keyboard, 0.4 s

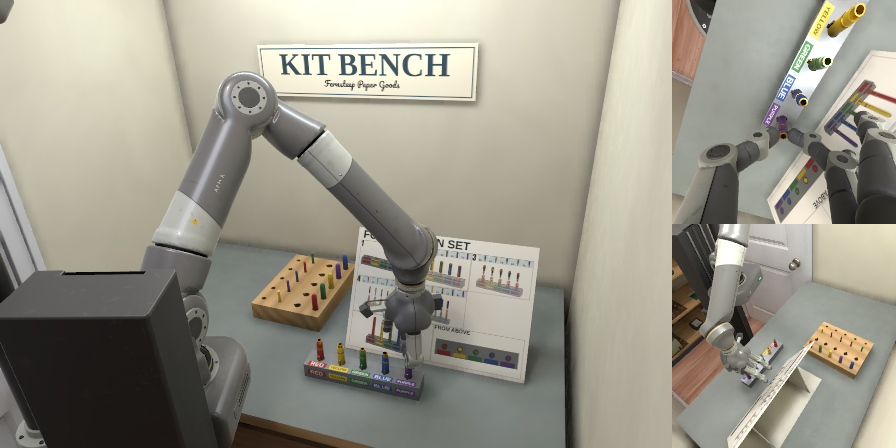R 107 777 886, -1 100 5, -9 -5 99, 9, tips 0 -18 174, 30 99 175, 0 14 178, -30 95 176. Base. Camera 875, -3 45 89, 100 6 0

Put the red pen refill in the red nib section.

> a10 r24 w1 z16 thumb 0 -6 1 index 0 17 -11 middle 0 8 0 ring 0 23 -14
